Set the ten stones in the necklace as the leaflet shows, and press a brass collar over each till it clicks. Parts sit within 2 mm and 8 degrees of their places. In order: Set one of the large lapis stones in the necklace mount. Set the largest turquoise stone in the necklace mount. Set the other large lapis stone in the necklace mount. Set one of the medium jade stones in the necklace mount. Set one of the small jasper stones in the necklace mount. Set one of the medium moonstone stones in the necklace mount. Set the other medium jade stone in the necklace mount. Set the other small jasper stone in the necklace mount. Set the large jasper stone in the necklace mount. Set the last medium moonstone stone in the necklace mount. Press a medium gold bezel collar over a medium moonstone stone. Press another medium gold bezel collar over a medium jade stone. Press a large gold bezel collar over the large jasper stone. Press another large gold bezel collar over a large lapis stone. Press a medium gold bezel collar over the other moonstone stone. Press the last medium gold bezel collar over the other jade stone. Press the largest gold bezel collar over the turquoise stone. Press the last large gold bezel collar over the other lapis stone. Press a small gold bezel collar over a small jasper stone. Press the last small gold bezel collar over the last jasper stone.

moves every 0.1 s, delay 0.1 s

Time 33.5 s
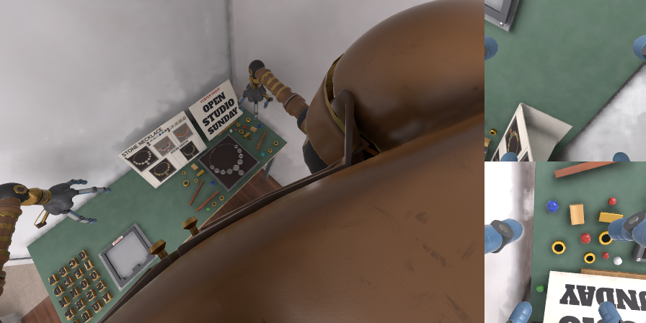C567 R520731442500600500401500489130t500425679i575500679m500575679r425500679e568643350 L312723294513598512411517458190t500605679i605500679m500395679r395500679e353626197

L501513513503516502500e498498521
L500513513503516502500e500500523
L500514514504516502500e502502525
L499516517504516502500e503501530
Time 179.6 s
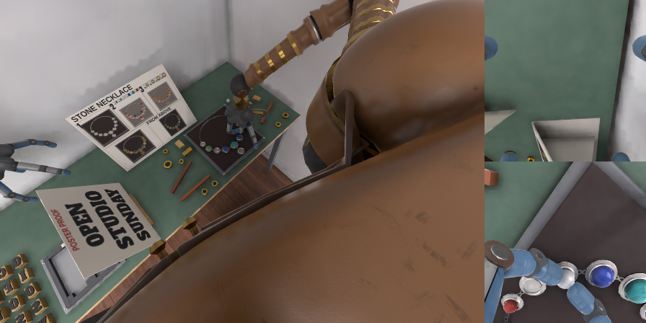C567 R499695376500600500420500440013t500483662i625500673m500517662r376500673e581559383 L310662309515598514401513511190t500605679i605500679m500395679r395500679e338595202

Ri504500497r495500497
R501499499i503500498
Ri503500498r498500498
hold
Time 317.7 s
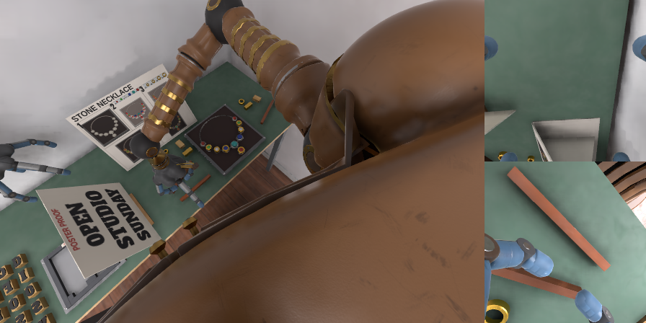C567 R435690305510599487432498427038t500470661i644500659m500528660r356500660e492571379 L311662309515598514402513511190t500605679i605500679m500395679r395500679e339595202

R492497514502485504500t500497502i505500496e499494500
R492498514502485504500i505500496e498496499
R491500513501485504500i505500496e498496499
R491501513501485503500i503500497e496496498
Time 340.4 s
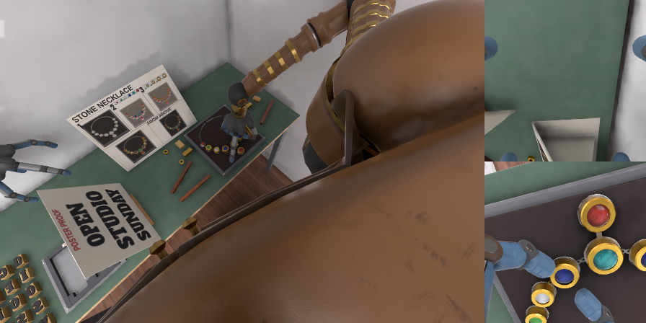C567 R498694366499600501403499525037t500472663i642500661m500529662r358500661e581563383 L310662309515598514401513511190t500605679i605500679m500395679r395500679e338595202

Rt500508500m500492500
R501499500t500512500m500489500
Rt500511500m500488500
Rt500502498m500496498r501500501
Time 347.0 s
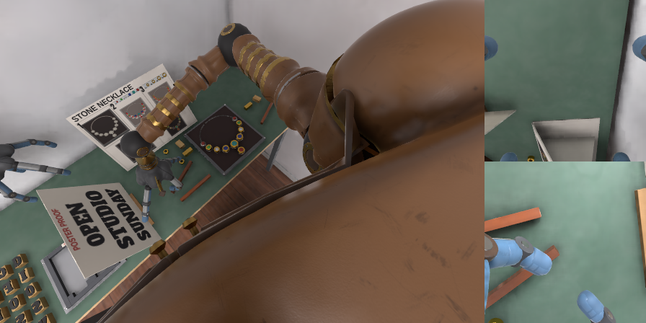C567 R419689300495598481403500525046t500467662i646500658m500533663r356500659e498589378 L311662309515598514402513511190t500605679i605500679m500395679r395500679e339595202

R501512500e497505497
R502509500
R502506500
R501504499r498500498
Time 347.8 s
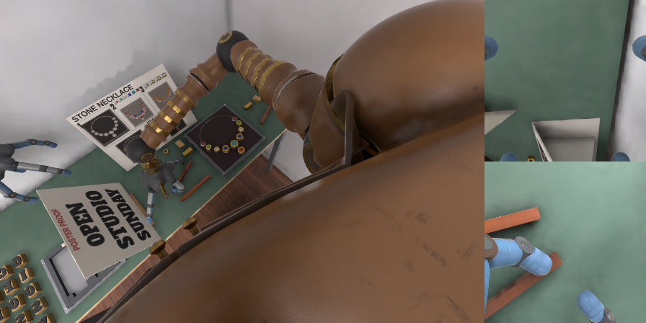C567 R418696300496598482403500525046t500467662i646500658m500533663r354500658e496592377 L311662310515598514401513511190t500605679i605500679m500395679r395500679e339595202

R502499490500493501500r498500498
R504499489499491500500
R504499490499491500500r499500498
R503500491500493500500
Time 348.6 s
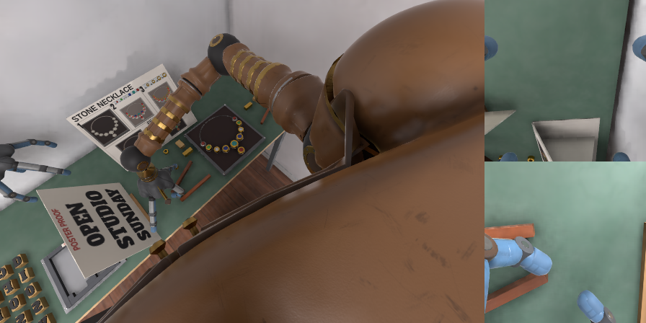C567 R418696293499598482400500508046t500467662i646500658m500533663r356500659e490593374 L311662310515598514402513511190t500605679i605500679m500395679r395500679e339595202

R501494499r496500495e499496501
R501490500r495500494e500492503
R501486500r495500495
R502488504500497501500t500504500m500495500r498500498
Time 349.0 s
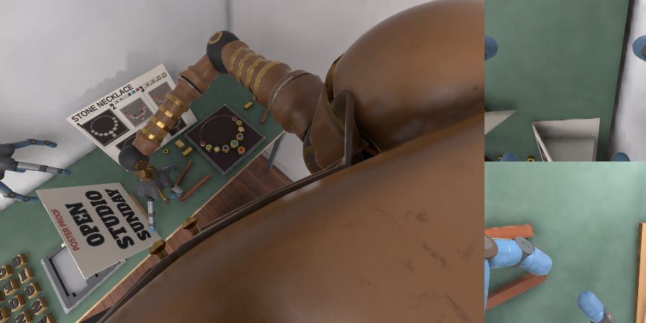C567 R418695292499598482400500508046t500467662i646500658m500533663r356500659e490590374 L311662310515598514402513511190t500605679i605500679m500395679r395500679e339595202

R503494510501491502500
R503498515501487502500m500495500
R503499516502485502500t500505501m500496500
R502499515503483503500t500504498i498500502m500493496r498500498
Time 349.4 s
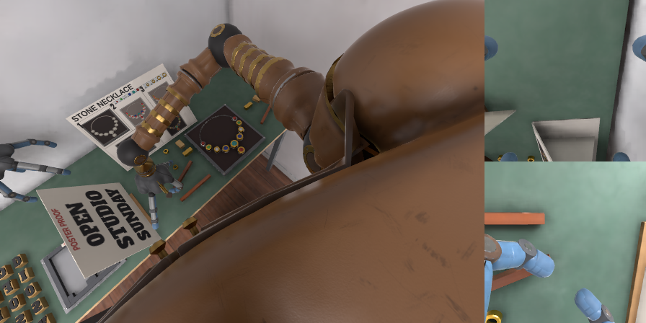C567 R419691296498598482400498499038t500471662i646500657m500529663r357500661e492587376 L311662310515598514402513511190t500605679i605500679m500395679r395500679e339595202

R502498514503482503500t500501500i500501500m500498500r496500497e500488503
R502496513502483502500t500503498i499500501m500495497r497500497e499488502
R502496512502483502500t500509495i496500503m500488493r500499500e500490502
R503497512503483502500t500501500i500500499m500499500r498500498e500490502
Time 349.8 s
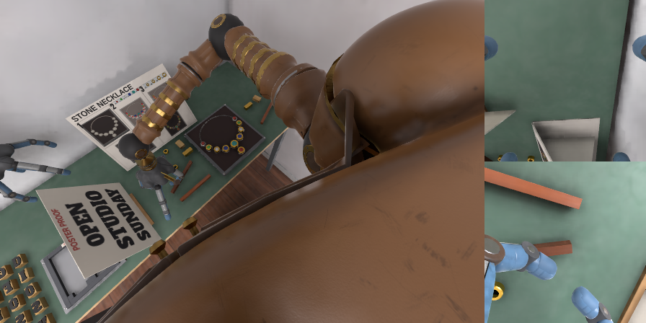C567 R419690303499599486405494469030t500474662i645500658m500524662r356500660e493582378 L311662309515598514402513511190t500605679i605500679m500395679r395500679e339595202

R503498512503483502500t500497503i502500498m500505504r498500498e498489501
R502499511502483502500
R502500511502483502500
R502500511502483502500
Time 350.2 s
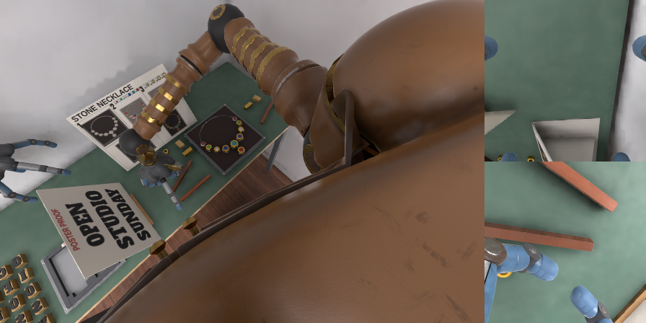C567 R420689309499599489417493445028t500475662i646500657m500523662r355500658e493577379 L311662309515598514402513511190t500605679i605500679m500395679r395500679e339595202

R502501511503483501500
R503501511503483501500e496492499
R502501511502483501500e498492500
R502501511502483501500e499495500
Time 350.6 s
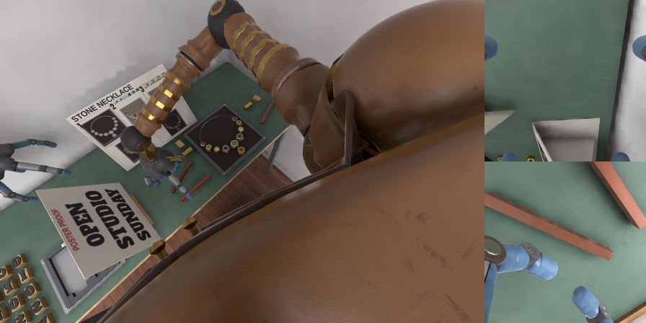C567 R420690314499600492435494424030t500475663i646500657m500524663r354500657e493574379 L311662309515598514402513511190t500605679i605500679m500395679r395500679e339595202

R502502512503483501500e500494501
R502502513503483501500e500494501
R502502513502482501500e499494500
R503503513502482501500
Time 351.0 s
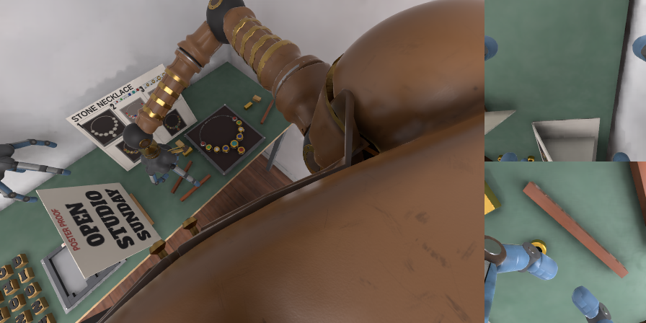C567 R421691320500600496458496409030t500475663i646500657m500524663r354500657e493571379 L311662309515598514402513511190t500605679i605500679m500395679r395500679e339595202

R503503514502483500500
R503504515502485500500
R502504514502487500500
R502503510502492500500
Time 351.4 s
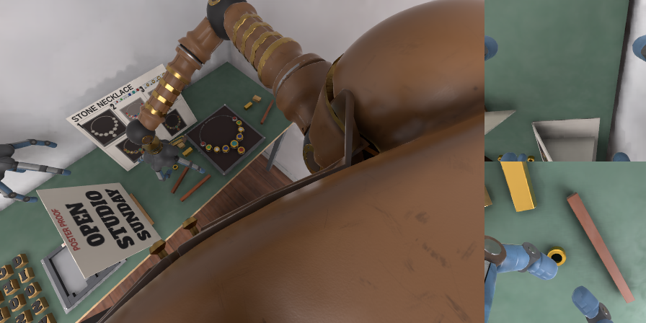C567 R421693326500600498484498401030t500475663i646500657m500524663r354500657e494569380 L311662309515598514402513511190t500605679i605500679m500395679r395500679e339595202

R501500504501497501500
R501499501
R502499500500500500500
hold
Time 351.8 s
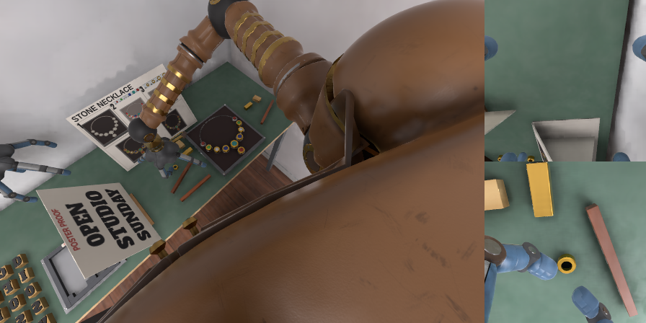C567 R421694329500600500492500400030t500475663i646500657m500524663r354500657e494569380 L311662309515598514402513511190t500605679i605500679m500395679r395500679e339595202

hold
R501506499e496503498
R501512499
R502514498
R502515499
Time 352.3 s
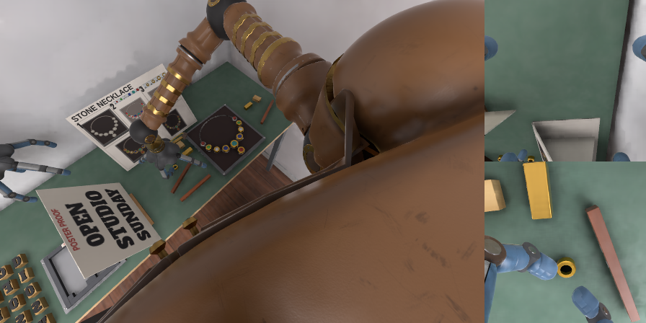C567 R421696329500600500492500400030t500475663i646500657m500524663r354500657e493570380 L311662309515598514402513511190t500605679i605500679m500395679r395500679e339595202

R502514499
R502511499
R501507500
R501504500
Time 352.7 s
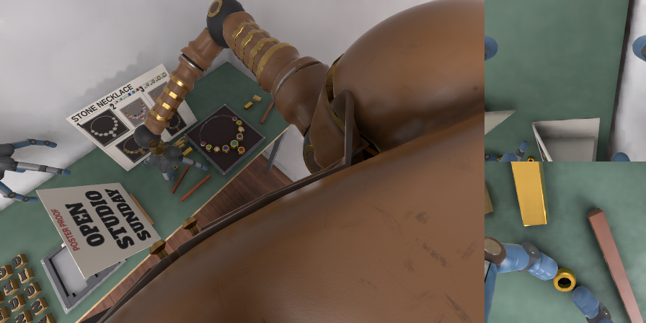C567 R422703328500600500492500400030t500475663i646500657m500524663r354500657e493574379 L311662309515598514402513511190t500605679i605500679m500395679r395500679e339595202

R501502500
hold
Rt500502501m500498501
Rt500504501m500496501
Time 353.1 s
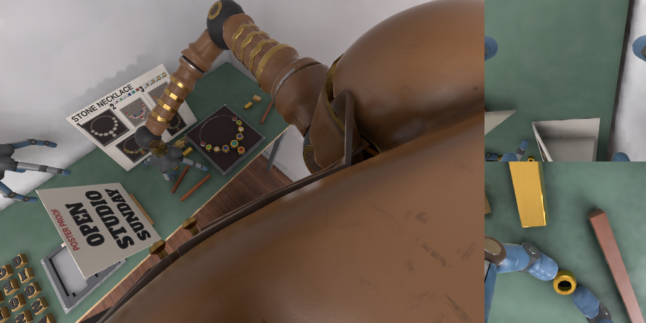C567 R421704329500600500492500400029t500475662i646500657m500524662r354500657e492575379 L311662310515598514401513511190t500605679i605500679m500395679r395500679e338595202

Rt500504501
Rt500504501m500496501
Rt500499500m499500500
Rt500501499i497500503m499497498r503500502
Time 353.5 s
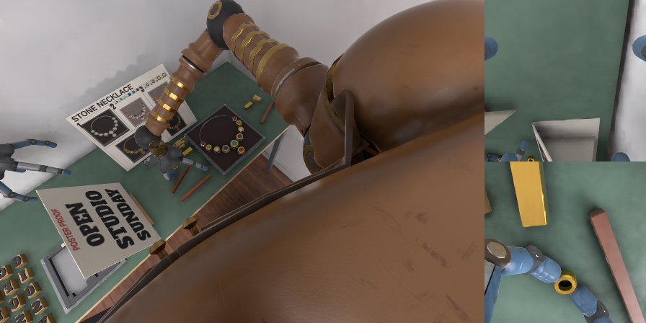C567 R421703328500600500492500400021t500480663i646500657m500521663r354500657e493575379 L311662310515598514402513511190t500605679i605500679m500395679r395500679e339595202

Rt500502498i493500506m500496497r508500506
Ri493500506r508500506
Ri492500506r507500506
Ri492500506r507500505
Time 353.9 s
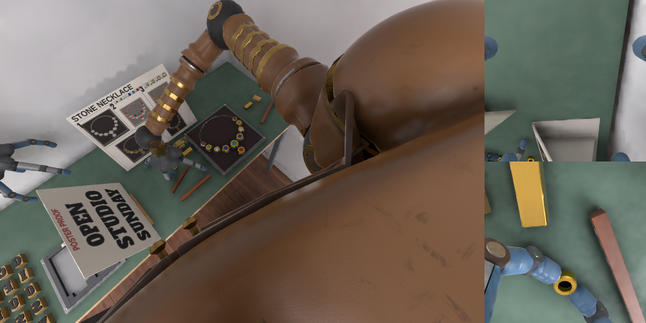C567 R421704328500600500492500400020t500480661i640500662m500520661r361500663e493575379 L311662309515598514402513511190t500605679i605500679m500395679r395500679e339595202

Ri492500506r508500506
R502500500t500503499i492500506m500495498
R502494500t500505497m500491495r508500505
R502486500500501500500t500507495i492500506m500488493r508500505e500491501
R502475501500504500500t500507495i492500505r508500505e502482503
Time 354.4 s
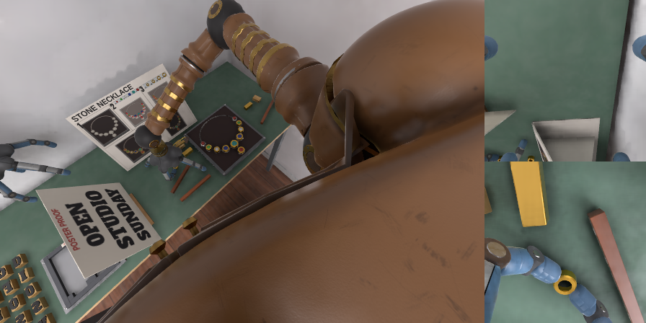C567 R421702328500600500492500400019t500480662i635500666m500519662r366500667e493574379 L311662309515598514402513511190t500605679i605500679m500395679r395500679e339595202

R504467502500507500500t500508495i492500505m500489493r507500504e505479504
R509471505500511500500i493500504r507500504
R513479509500515500500t500508495i493500504r507500504
R515487512500516500500i494500503r506500503
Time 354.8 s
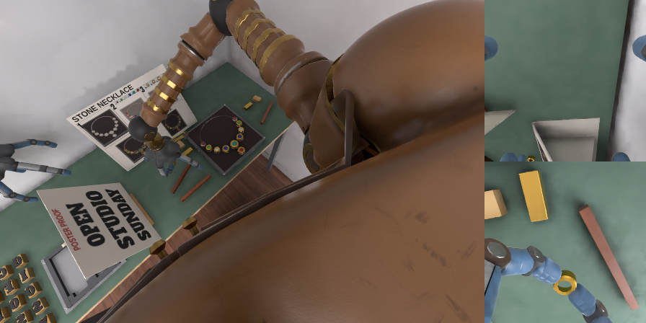C567 R423691330500600500481500402018t500481662i626500673m500519661r375500672e497566381 L311662309515598514402513511190t500605679i605500679m500395679r395500679e339595202

R515491514500516500500i495500502r506500503
R515495513499517499500i496500502r505500503e516498506
R515497512499517499500i496500501e514497505
R515498511500516500500e515500505
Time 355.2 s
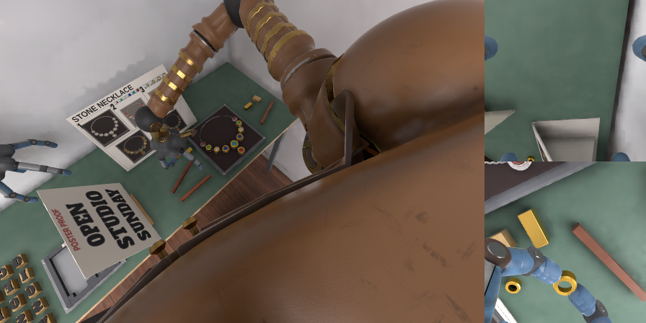C567 R429687335500600500456500410018t500481662i619500676m500519661r382500676e505564385 L311662309515598514402513511190t500605679i605500679m500395679r395500679e339595202

R515498511500516500500
R515498512500516500500
R515499512500516500500
R514501511500516500500
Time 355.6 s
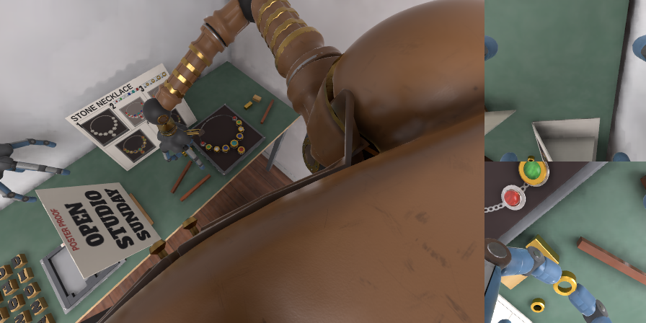C567 R435685341500600500435500424018t500481662i616500676m500519661r384500677e514563387 L311661309515598514402513511190t500605679i605500679m500395679r395500679e339595201

R514501512500516500500
R514500512500517499500e514501503
R515501513500517499500e515500503
R516502513501516500500e517502503
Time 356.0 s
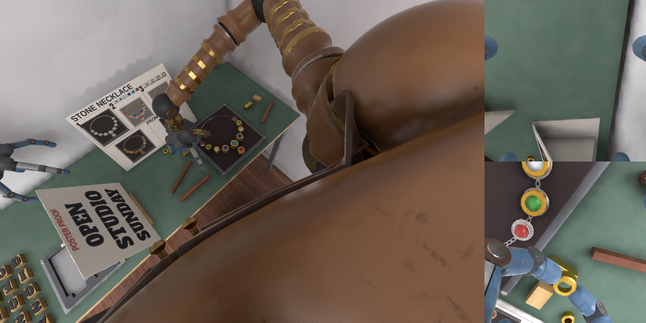C567 R440686345500600500419500441018t500481662i616500676m500519661r384500677e521564389 L311661309515598514402513511190t500605679i605500679m500395679r395500679e338595201

R517504514501516500500e519505503
R518505515500516500500e519507502
R518505516500515500500e520505502
R515504514500512500500e516505501
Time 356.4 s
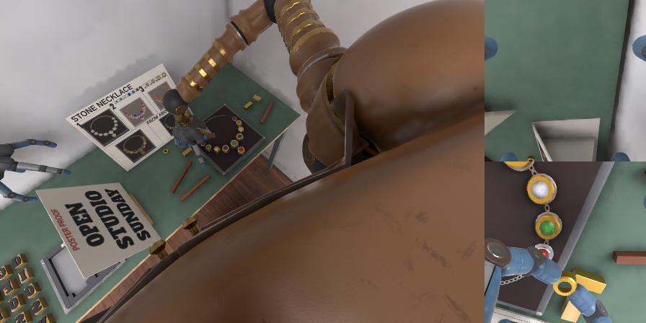C567 R447687352500600500407500464018t500481662i616500676m500519661r384500677e531565390 L311662309515598514402513511190t500605679i605500679m500395679r395500679e338595201

R511503510500508500500e513504501
R506502505e504503500
hold
hold
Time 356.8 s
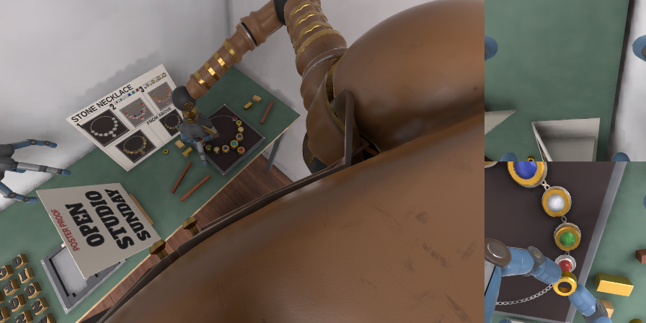C567 R453690357500600500402500479018t500481662i616500676m500519661r384500677e536567390 L311662309515598514401513511190t500605679i605500679m500395679r395500679e338595201

hold
R502501500t500507495i499500501m500491494
R502503500t500505497m500493496r501500500
R502505499t500504498m500495498
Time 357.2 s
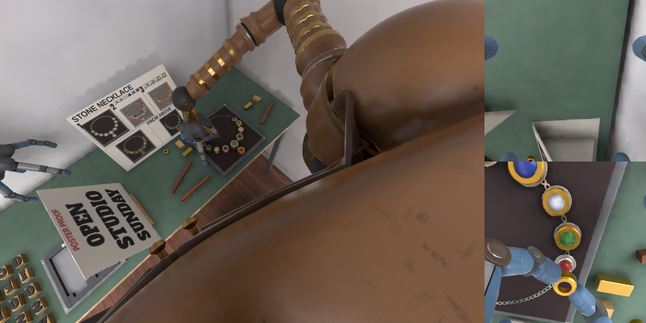C567 R453690357501600500402501479018t500481662i616500677m500519661r384500677e536567390 L311662309515598514402513511190t500605679i605500679m500395679r395500679e339595201

R502505499t500503498m500497498
R501505500t500502498i502500499m500497498r497500499
R501505500t500502499i506500497m500497499r494500497
R502504499i509500496m500498499r492500496
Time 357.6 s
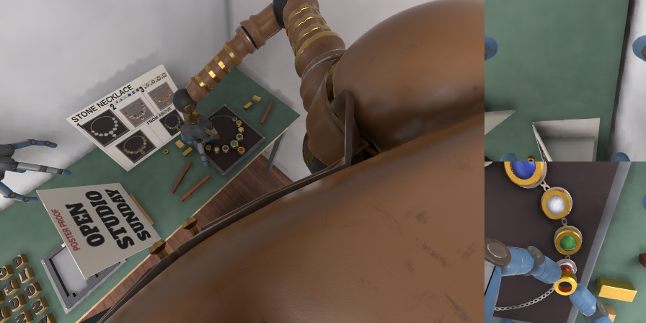C567 R453693357501600500402501479020t500480662i615500677m500520662r385500677e536569390 L311662309515598514402513511190t500605679i605500679m500395679r395500679e338595201

R502504499t500501499i510500495r491500495
R501504500500501501500i509500495r491500495
R501504500i507500496r492500496
R501504499i506500496m500498499r493500496
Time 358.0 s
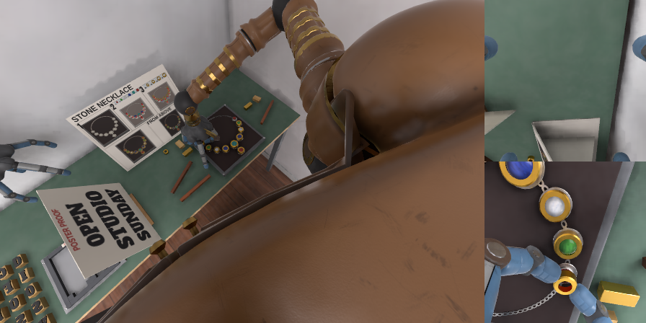C567 R453695357501600500402501479021t500480662i625500673m500520663r376500673e536571390 L311662309515598514402513511190t500605679i605500679m500395679r395500679e338595201

R501504499i505500497r495500497e496501500
R502503500t500501500i504500497r496500498
R502502500i503500498r497500498
R501502500i503500498
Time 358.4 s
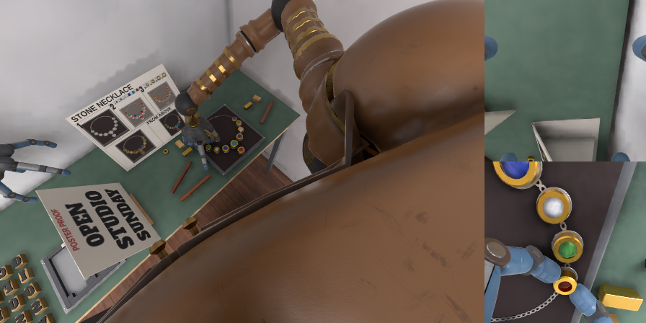C567 R453696357500600500402500480021t500480662i633500668m500520663r366500667e536571390 L311662309515598514402513511190t500605679i605500679m500395679r395500679e338595201

R501502500i501500499m500499499r498500498
Rt500500499i499500500r496500497
Rt500499500i498500501m500501500r497500498
Rm500502500
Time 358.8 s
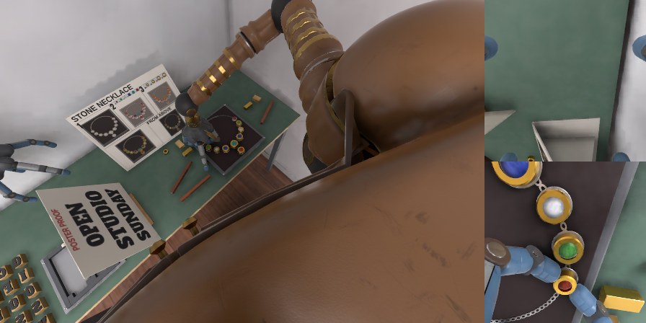C567 R453697357500600500402500480021t500479663i634500667m500520662r368500669e535572390 L311662309515598514402513511190t500605679i605500679m500395679r395500679e338595201

Rt500498500m500503501r501500500
Rt500497500m500503501r499500499
Rt500498500m500502500r498500499
R502500499r494500495
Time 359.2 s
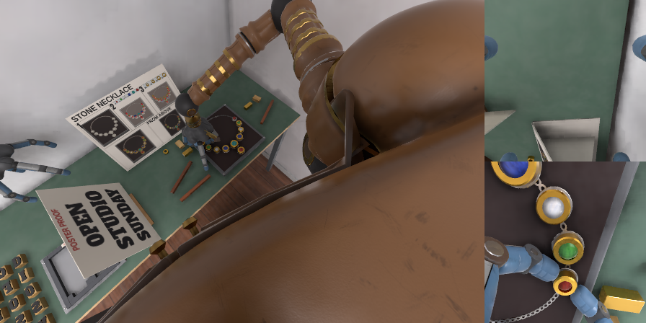C567 R453697357500600500402500480026t500477663i633500667m500523663r368500669e535572390 L311662309515598514402513511190t500605679i605500679m500395679r395500679e338595201

Rr497500498
Ri502500499r498500498
Ri507500495r495500496
Ri509500494r495500496
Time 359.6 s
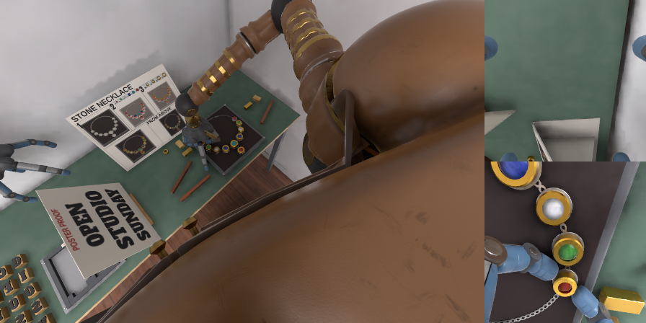C567 R453697357500600500402500480028t500476663i633500667m500524663r363500665e535572390 L311662309515598514402513511190t500605679i605500679m500395679r395500679e338595201

Ri508500494r490500492
R501498500i506500495r492500493
R501494500
R501490499i505500496r496500497
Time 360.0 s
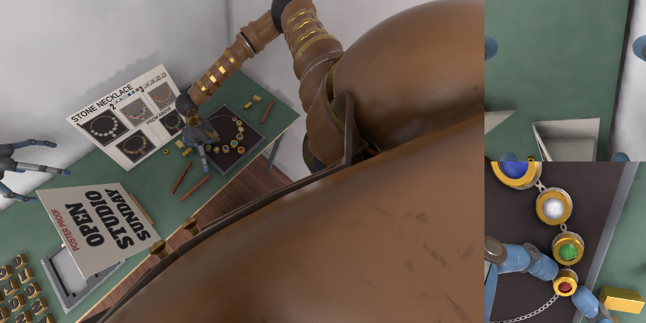C567 R453697357500600500402500480028t500476663i642500661m500524663r357500661e536572390 L311662309515598514402513511190t500605679i605500679m500395679r395500679e338595201

R501490499r496500496
R501493500i503500497r497500497
R501496500
hold
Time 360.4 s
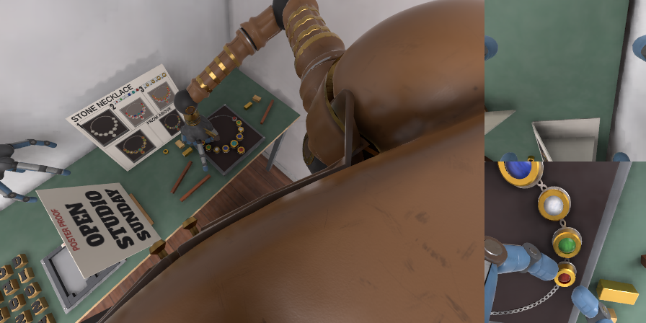C567 R453693357500600500402500480028t500476663i646500658m500524663r354500658e536569390 L311662309515598514402513511190t500605679i605500679m500395679r395500679e338595201

hold
Rt500503500m500497500
Rt500505500m500495500
Rt500505500
Rt500505500m500495500
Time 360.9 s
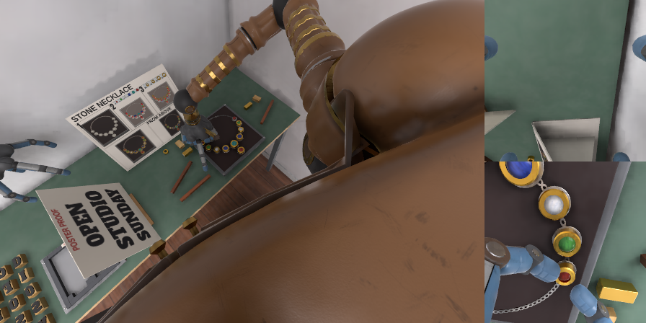C567 R453693357500600500402500480021t500480663i646500658m500520663r354500657e536569390 L311662309515598514402513511190t500605679i605500679m500395679r395500679e338595201

Rt500505500m500495500
Rt500505500m500495500
Rt500505500m500495500
Rt500504497i498500502m500493495r502500502
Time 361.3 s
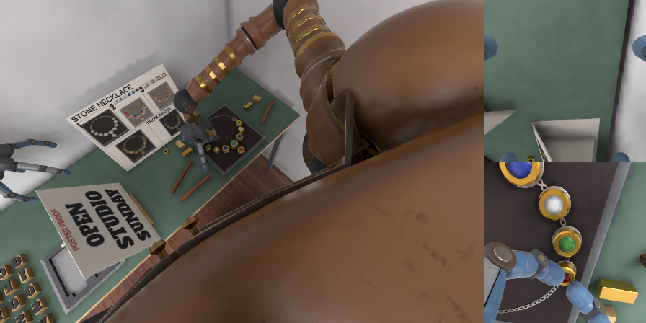C567 R453693357500600500402500480011t500485663i646500658m500516663r354500657e536569390 L311662309515598514402513511190t500605679i605500679m500395679r395500679e338595201

Rt500501500i501500500m500498500r500499500
Rt500504497i498500502m500494496r502500502
R501500500t500509494i495500504m500488491r506500505
R501503500t500499502i500500499m500501502r499500499
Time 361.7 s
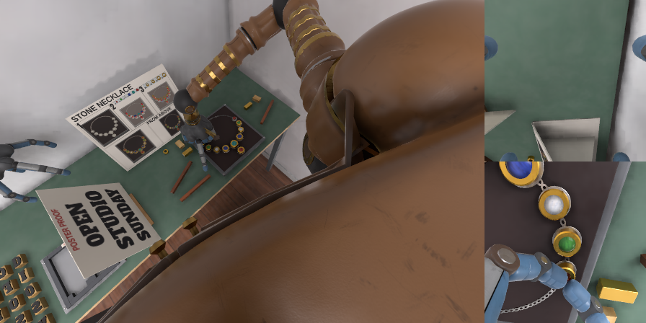C567 R453693357500600500402500480000t500490661i644500659m500509660r355500659e536569390 L311662309515598514402513511190t500605679i605500679m500395679r395500679e338595201

R502507500t500496503i504500496
R502509500i507500494
R502511499m500504503
R502513500t500497504
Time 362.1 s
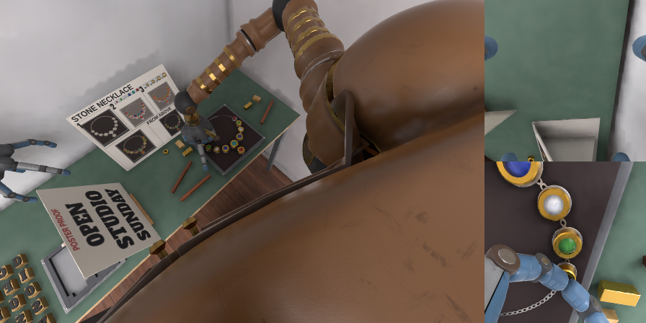C567 R452695357500600500402500480000t500490660i642500661m500508660r355500658e536571390 L311662309515598514401513511190t500605679i605500679m500395679r395500679e338595202

R502514500t500497504
R502514499t500500502i498500501m500497500r503500503
R502513499t500502500i496500503m500494498r506500505
R502507500t500501502i498500502m500497500r504500504e494502499
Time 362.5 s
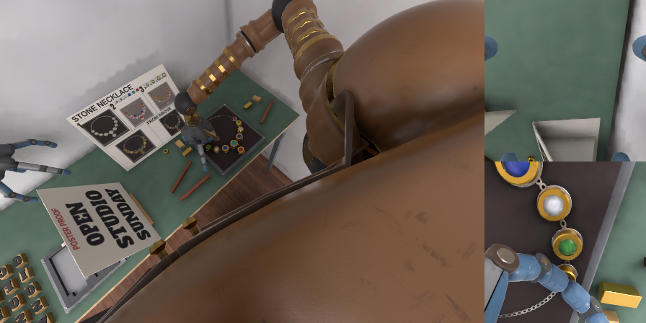C567 R452696358500600500402500480000t500491657i644500659m500508657r355500659e535572391 L310662310515598514401513511190t500605679i605500679m500395679r395500679e338595203

R501500499500500500500t500495505i502500499m500506504r499500499e496497500
R501494499t500492506i503500498m500511506r496500496
R502491499t500491505r496500496
R502493499t500493503m500507503
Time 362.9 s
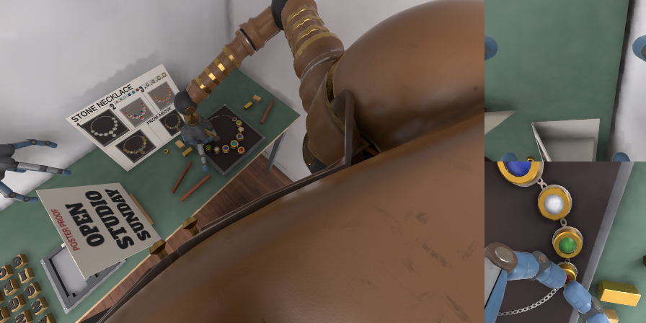C567 R453694357500600500402500480009t500485662i645500659m500514661r356500659e536570390 L311662309515598514402514511190t500605679i605500679m500395679r395500679e339595202

Rt500498501
hold
Rt500501499
hold
hold
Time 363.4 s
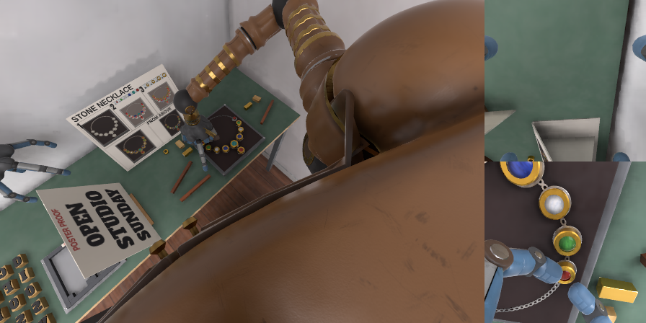C567 R453693357500600500402500480017t500482663i646500658m500518663r354500657e536569390 L311662309515598514401513511190t500605679i605500679m500395679r395500679e338595201

R497498494t500495500m500505500
R491495486499500500500t500489500m500511500
R486490476498500499500t500486500m500514500
R482486468497500499500e473500497
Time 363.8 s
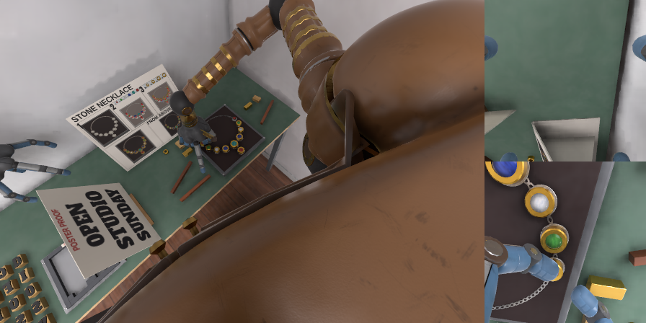C567 R449692353500600499402500480031t500474663i646500658m500525663r354500657e533570390 L311662309515598514401513511190t500605679i605500679m500395679r395500679e338595201

R479482463496500499500e473499497
R477481461495499499500e471503495
R471486462494499499500e466506493
R466493465494500499500e463510491
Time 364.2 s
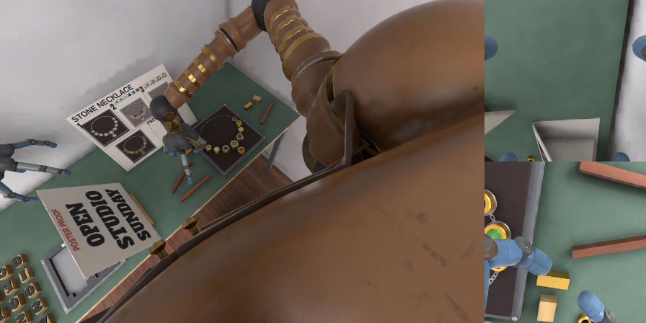C567 R441685339502600494402501479046t500467663i646500658m500533663r354500657e522569389 L311662309515598514402513511190t500605679i605500679m500395679r395500679e339595202

R464499466494500499500e462517488
R464502467494500500500e463518486
R467504469495500500500e465517485
R473505473497500500500e470514486
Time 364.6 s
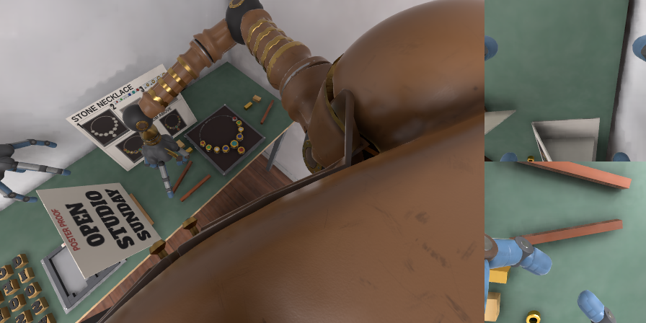C567 R422684321504599484402501479046t500467663i646500658m500533663r354500657e505575384 L311662309515598514402513511190t500605679i605500679m500395679r395500679e339595202

R481504480498500501500e479512489
R488502488e487507493
R496500495
hold
